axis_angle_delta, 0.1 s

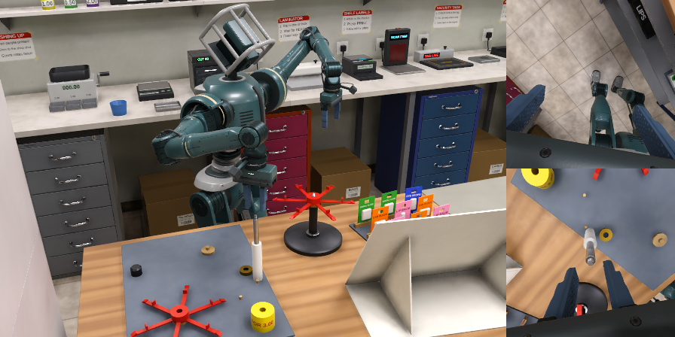R 442 -507 255, -1 0 -100, -99 -17 1, 32. L 328 257 244, 0 0 -100, 0 -100 0, 110. Base. Camera 1074 -1483 907, -49 76 -42, 85 53 -3

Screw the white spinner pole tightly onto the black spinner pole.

right position: -0.1 0.0 -3.1; rotation: 0.06 0.91 -0.41 0.1
left position: 0.0 0.0 0.0
base: 0.0 0.0 0.0
